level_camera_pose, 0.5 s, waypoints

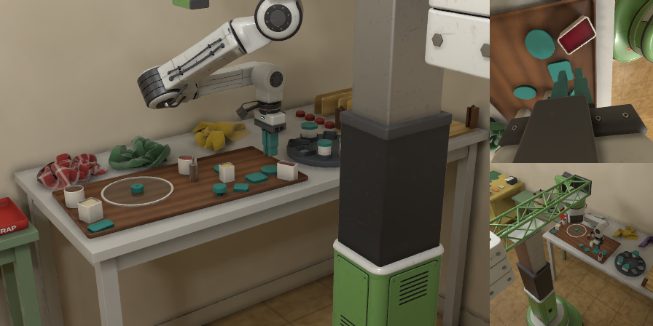R 58 709 1898, 0 100 0, 54 0 -84, 14. Base. Camera 810, -1 37 93, 100 3 0
R514677724500600500554500416014 B500500500

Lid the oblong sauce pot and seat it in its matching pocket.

R487678707500600500553500415014
